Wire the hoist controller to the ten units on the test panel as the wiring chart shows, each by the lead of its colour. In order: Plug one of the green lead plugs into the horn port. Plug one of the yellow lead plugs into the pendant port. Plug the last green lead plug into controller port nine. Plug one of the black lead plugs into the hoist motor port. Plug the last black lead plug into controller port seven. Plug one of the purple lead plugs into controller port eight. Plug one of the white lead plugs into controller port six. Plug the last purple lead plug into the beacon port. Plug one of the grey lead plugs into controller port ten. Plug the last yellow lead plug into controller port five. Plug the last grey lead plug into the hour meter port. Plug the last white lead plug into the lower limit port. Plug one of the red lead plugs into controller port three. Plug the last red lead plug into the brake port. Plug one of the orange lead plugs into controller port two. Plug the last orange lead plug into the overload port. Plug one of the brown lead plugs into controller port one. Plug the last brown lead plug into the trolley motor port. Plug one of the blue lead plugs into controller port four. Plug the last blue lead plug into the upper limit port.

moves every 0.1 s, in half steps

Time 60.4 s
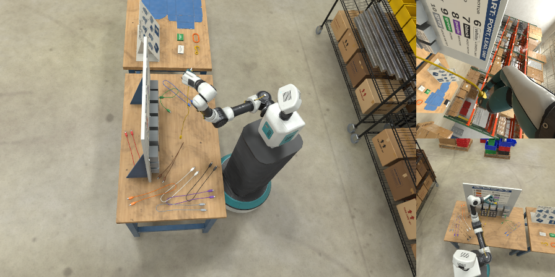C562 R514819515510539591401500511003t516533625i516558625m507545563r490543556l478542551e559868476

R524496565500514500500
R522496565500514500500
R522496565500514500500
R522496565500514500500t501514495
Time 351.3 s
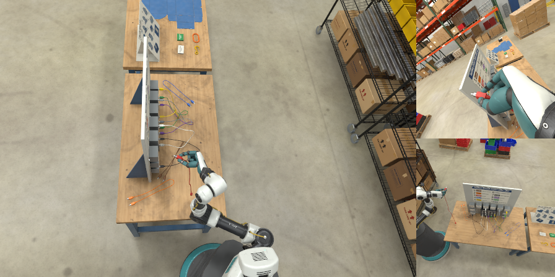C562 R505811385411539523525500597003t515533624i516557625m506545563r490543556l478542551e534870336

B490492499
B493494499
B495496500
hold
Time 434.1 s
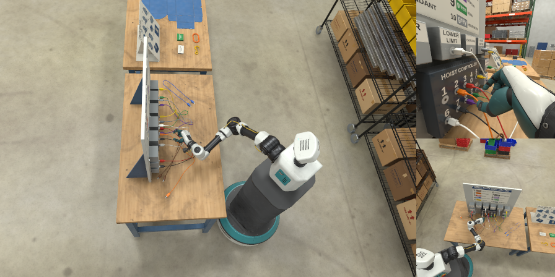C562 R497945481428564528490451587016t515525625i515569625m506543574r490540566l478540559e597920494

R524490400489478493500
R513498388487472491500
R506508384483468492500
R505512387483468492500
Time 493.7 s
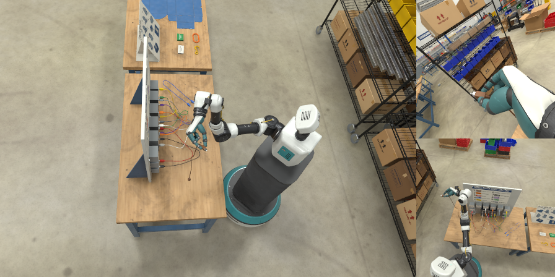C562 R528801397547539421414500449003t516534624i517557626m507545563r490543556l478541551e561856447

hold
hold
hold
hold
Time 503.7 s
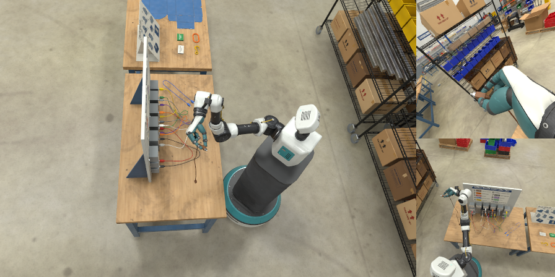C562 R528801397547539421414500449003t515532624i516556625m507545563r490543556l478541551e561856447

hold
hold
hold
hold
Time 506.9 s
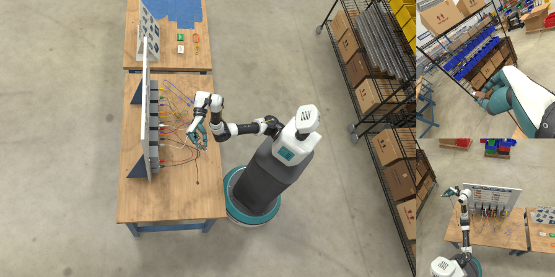C562 R528801397547539421414500449003t516533624i516556625m507545563r490543556l478541551e561856447

hold
hold
hold
hold
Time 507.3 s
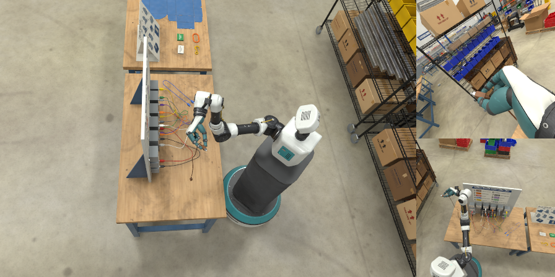C562 R528801397547539421414500449003t516533624i516556625m507545563r490543556l478541551e561856447

hold
hold
hold
hold
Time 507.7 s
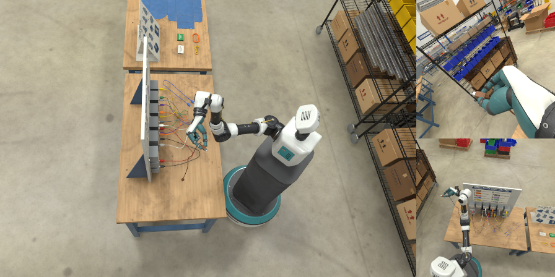C562 R528801397547539421414500449003t516533624i516556625m507545563r490543556l478541551e561856447

hold
Rt503524491i505476489
hold
hold
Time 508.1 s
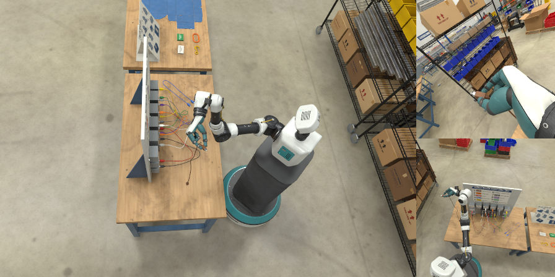C562 R528801397547539421414500449003t516533624i516556625m507545563r490543556l478541551e561856447

hold
hold
hold
hold
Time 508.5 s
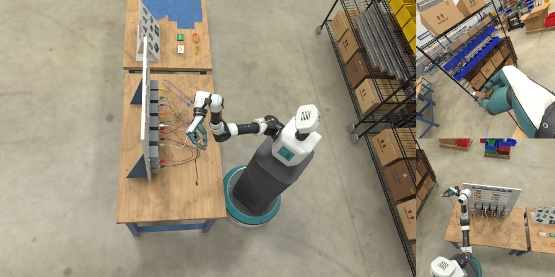C562 R528801397547539421414500449003t516533624i516556625m507545563r490543556l478541551e561856447

hold
hold
hold
hold
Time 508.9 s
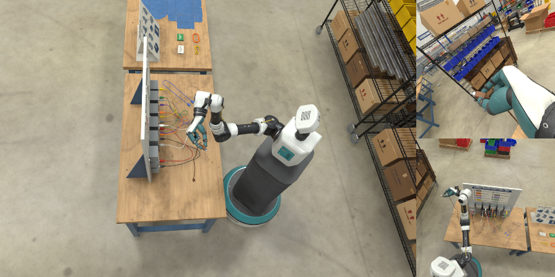C562 R528801397547539421414500449003t516533624i516556625m507545563r490543556l478541551e561856447

hold
hold
hold
Rt502524491
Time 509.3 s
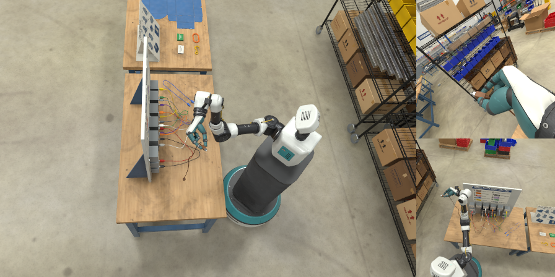C562 R528801397547539421414500449003t516533624i516556625m507545563r490543556l478541551e561856447

R515500494t501521493i504478491
R540506478t501519494i503481492
R562514464t502517494i504482492
R579518455t502516495i503483493
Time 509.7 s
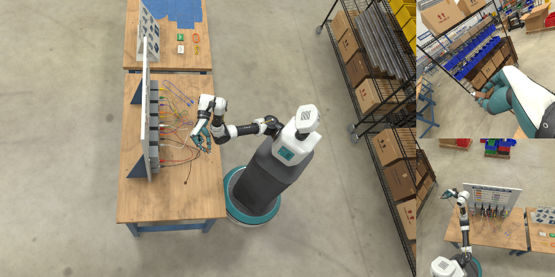C562 R535803393547539421414500449003t515532624i516556626m507545563r490543556l478541551e561861444

R582522454i503484493
R579532457t502515496i500484494
R573542458t503515495i502485494
R568554462
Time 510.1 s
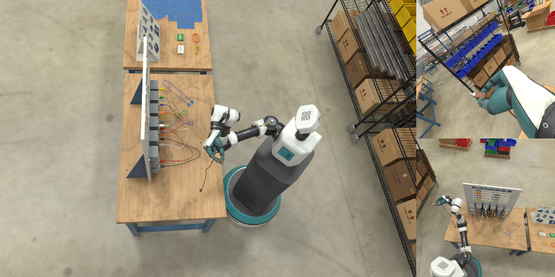C562 R551810384547539421414500449004t515532624i516557626m507545563r490543556l478541551e563872436

R559564467
R552574471t503514496i502486495
R545578475
R545584477
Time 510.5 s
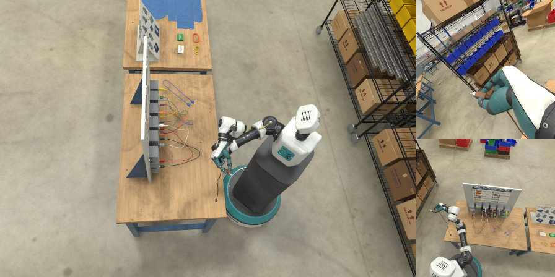C562 R561826377547539421414500449004t516532624i516557626m507545563r490543556l478541551e567889432

R530582487502504501500
R498580509504518501500
R468574532507532502500
R446568551511540501500
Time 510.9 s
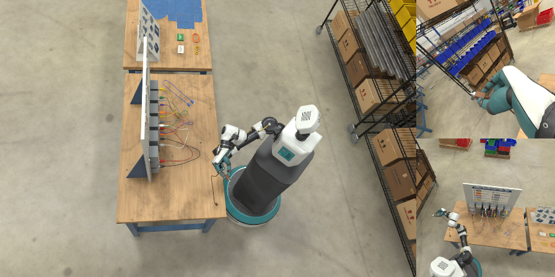C562 R561843378537541417408500460004t516532624i516557626m507545563r490543556l478541551e570905436

R438564559511542501500
R438560559511544501500
R440560559513544502500
R442560560513544502500
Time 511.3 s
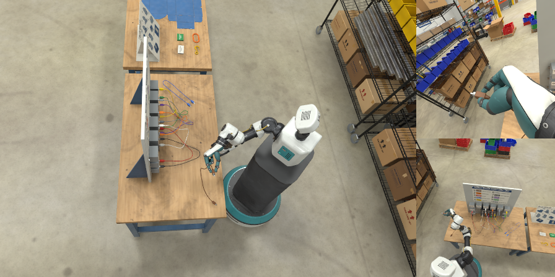C562 R546858391509548413400502490004t516532624i516557626m507545563r490543556l478541551e569914449

R443560564513544501500
R444558566512544499500
R444558568514544498500
R447560569515544500500
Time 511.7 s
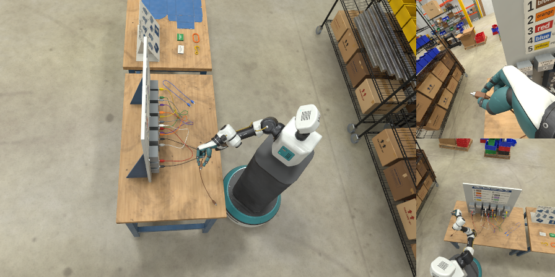C562 R532871405483556419402502522004t516532624i516557626m507545563r490543556l478541551e570921464

R451560568515544500500
R451560570514546498500
R454562571516546498500
R456564571516546499500
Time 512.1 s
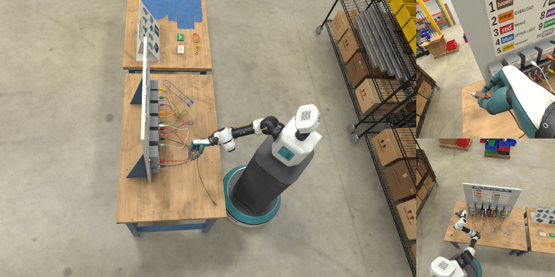C562 R521885421459564434414499552004t516532624i516557626m507545563r490543556l478541551e573925476

R458562570515544500500
R458566572515544500500
R463566573515544500500t501514496
R466570572515542500500
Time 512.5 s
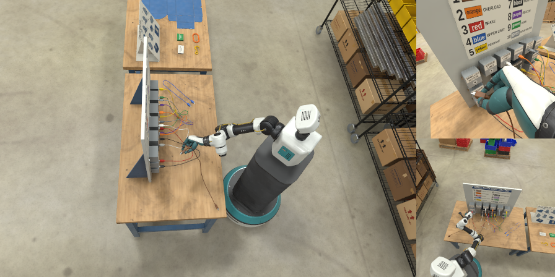C562 R511899437442569457435492575004t516532624i516557626m507545563r490543556l478541551e578929486

R470570571513540501500
R472574570513540501500
R476578569513538501500
R481582566511536503500
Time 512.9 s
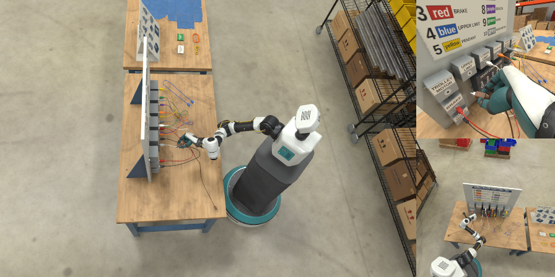C562 R504916453433572481458485590004t516532624i516557626m507545563r490543556l478541551e583931494

R488584566511534503500
R491588565509532504500
R497588563507528502500
R501588560507526502500
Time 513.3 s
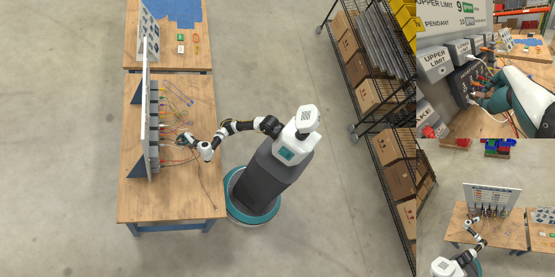C562 R501935468430571502480478595004t516532624i516557626m507545563r490543556l478541551e589934500

R493582554507522502500
R477568542505516503500
R458548527502510501500
R443528510
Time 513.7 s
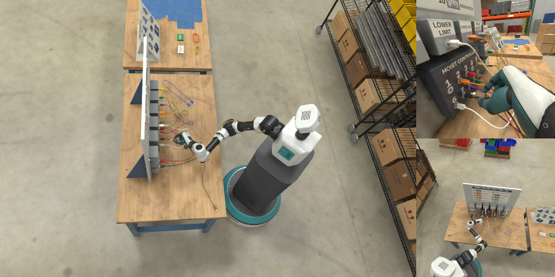C562 R496950478429570513492474596004t516532624i516557626m507545563r490543556l478541551e592937499

R439512499
R440504494
R455498494
R478496496
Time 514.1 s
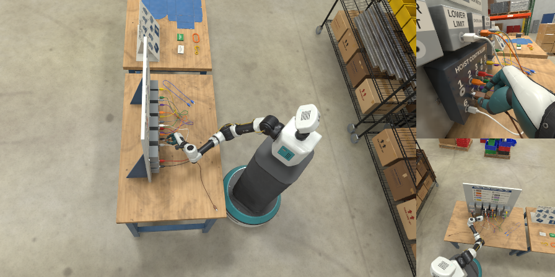C562 R484952478430570514493474596004t516532624i516557626m507545563r490543556l478541551e587936490

hold
hold
hold
hold
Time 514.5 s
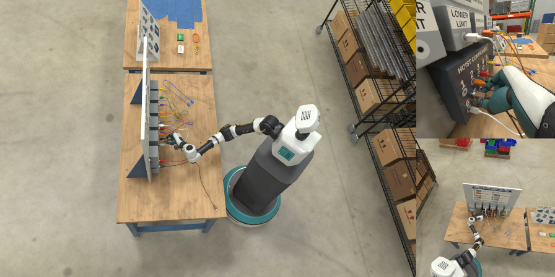C562 R483952478430570513493474596004t516532624i516557626m507545563r490543556l478541551e586936489

R500496500
R498496499
hold
hold
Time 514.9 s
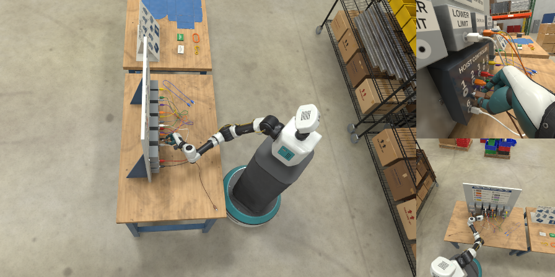C562 R483952478430570513493474596004t516532624i516557626m507545563r490543556l478541551e586936489

Rt500514495
hold
hold
R498496499500502500500
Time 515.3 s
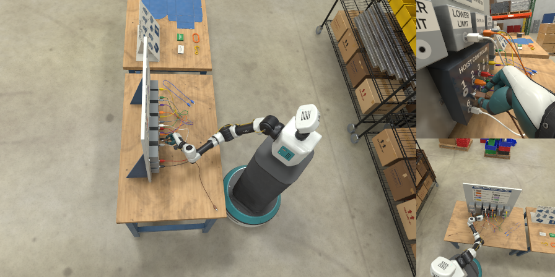C562 R483952478430570513493474596004t515532624i516557626m507545563r490543556l478541551e586936488

R493496498499502498500
R491494498499502496500
R492496500501502496500
R492496500
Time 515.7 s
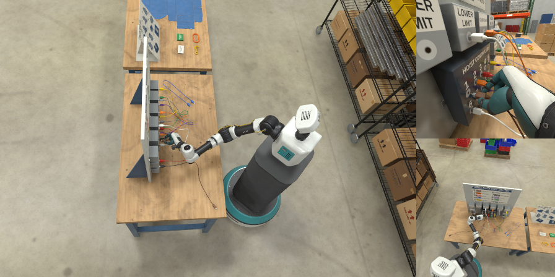C562 R481952477432572515494474596004t515532624i516557626m507545563r490543556l478541551e584935486

R493496498
R495494497
R496496499
R494496500
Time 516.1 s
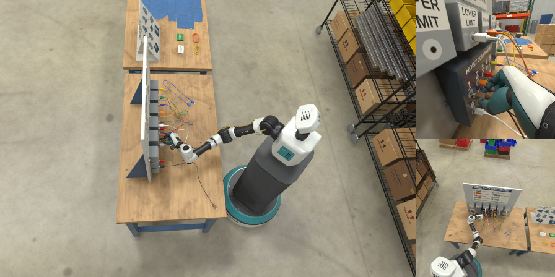C562 R479952477432572515494474596004t515532624i516557626m507545563r490543556l478541551e583935484

R494496500
hold
hold
hold
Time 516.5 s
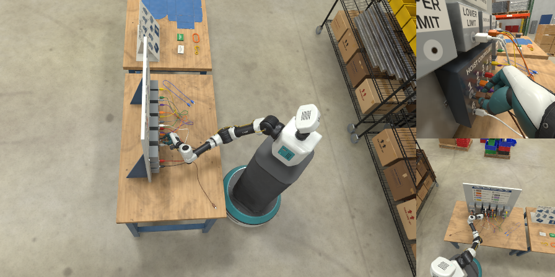C562 R478952477432572515494474596003t514533624i516557626m507545563r490543556l478541551e583935483

Rt503513496
R499498496t504521492i504478490m500500501l500500501
R498498494t505532486i507467482
R496498493t505534484i507466480
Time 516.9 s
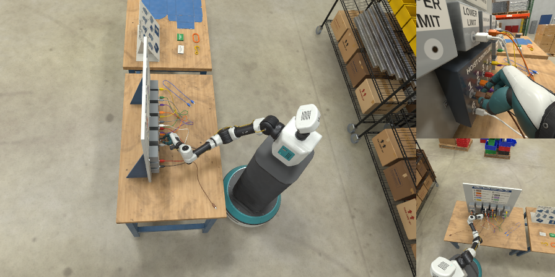C562 R478952477432572515494474596002t515533624i516557626m507545563r490543556l478541551e583935483

R491498490i507465480l501500500
R489498491m500501499
R485500490
R482500488
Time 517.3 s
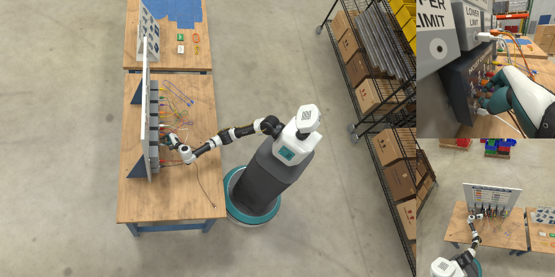C562 R477952476432572516495474596003t515534623i516557626m507545563r490543556l478542551e582934480

R480500487
R480502489
R482502487
R482502487
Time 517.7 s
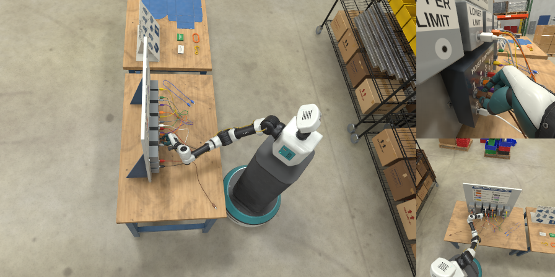C562 R476952476432572516495474596002t513535623i516558626m507545562r490543556l478542551e581934478

hold
R487502489
R494500493
R501500496
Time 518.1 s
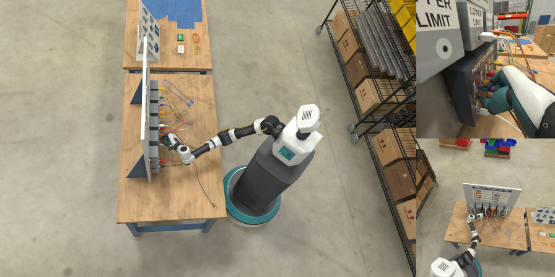C562 R476952476432571516495474596002t513536623i516559626m507545562r490543556l478542551e581934478

R508498498
R510498497
hold
hold
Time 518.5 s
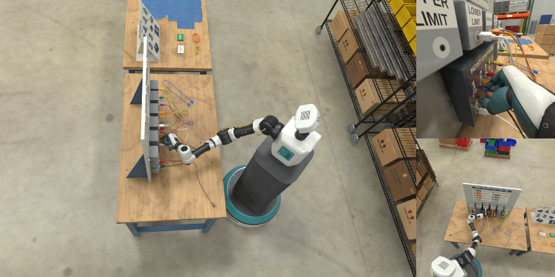C562 R477953476432571515494474596002t515536623i516559626m507545562r490543556l478542551e582934481

R505496496
Rt503531485
hold
R504496499500500500500
hold
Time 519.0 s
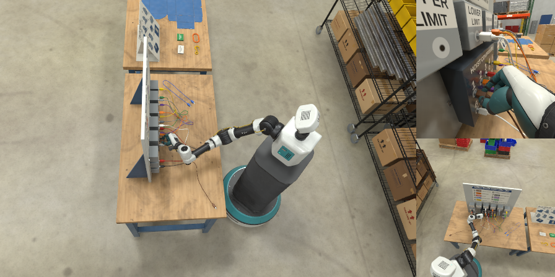C562 R477953476432571515494474596002t515535623i516559626m507545562r490543556l478542551e582934481

R504496499
hold
Rt501522491i505475489
Rt500505498i501494498
Rt500499500i500501500
Rt500497500i499503500
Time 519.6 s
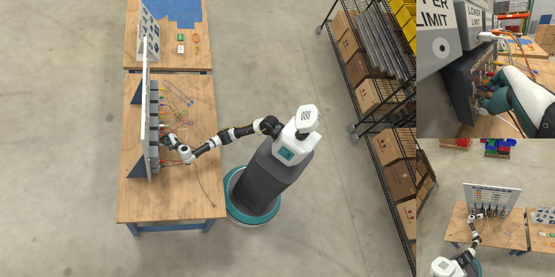C562 R477953476432571515494474596005t515533623i515561626m507545562r490543556l478542551e582934481

Rt500494500i499507499m500500501r500499501l500500501
Rt500489501i499510499m500499505r500498503
Rt500493501i500507499m500498507r500499503l501498505
Rt500497501i500502500m500497506r500499506l500499503
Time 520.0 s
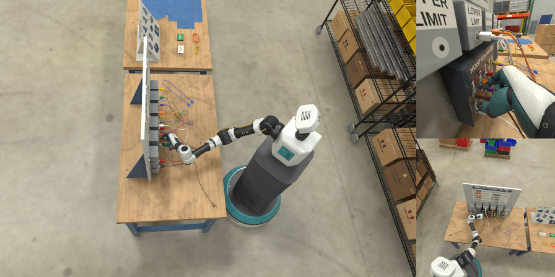C562 R477953476432571515494474596017t515525624i515569625m507544567r490542559l478541553e582934481

Rm500499504r500499505l501497504
Rm500499503r500500503l501498503
Rr500500502
Rm499500502r500500502
Rl500501501
R510492499m500501502
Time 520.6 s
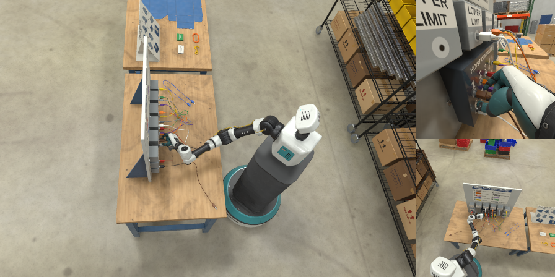C562 R477953476432571515494474596016t515525625i515569626m506542572r490541565l479538558e582934481

R529480498r500500501l500501501
R549470496
R560470498m500501501l500500501
R566474498
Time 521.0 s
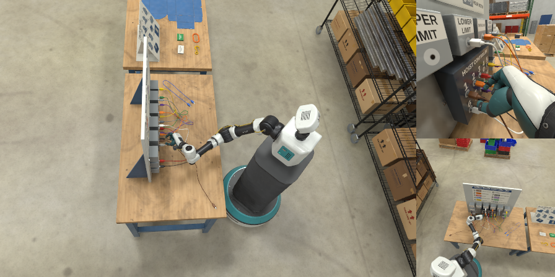C562 R483949476431571515494474596016t515525625i515569626m507543574r490541566l479539559e585936487

R568476499
R566480492499496498500
R559494465498480492500
R551508440498466484500
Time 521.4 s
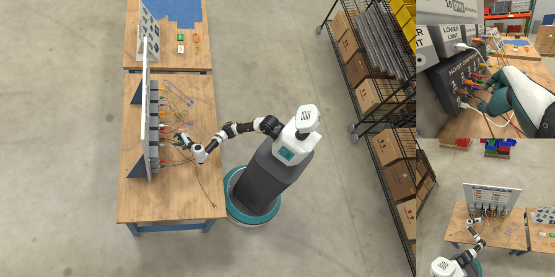C562 R498945472432573510488475596017t515525625i515569626m507544574r490541566l478539560e591938495

R543520423499456482500
R539522418497452482500
R537522419497450482500
R538522421495450483500
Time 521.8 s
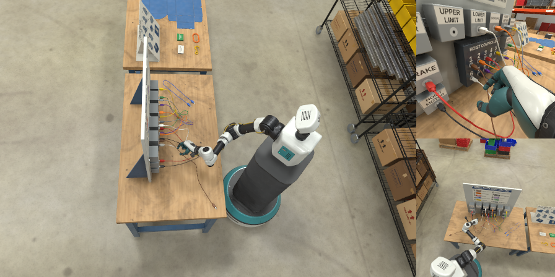C562 R507950455443581488454480586017t515525625i515569626m507544574r490541566l478539560e598942495

R540522422495450483500
R544522421496448485500
R545520423496448487500
R545522423494448487500
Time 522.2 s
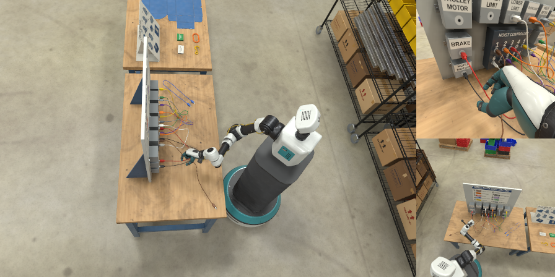C562 R516956438461586468424489564017t515525625i515569626m507544574r490541566l478539560e603946495

R547522424494450487500
R549522424492448488500
R551522425492448488500
R554520426491448490500
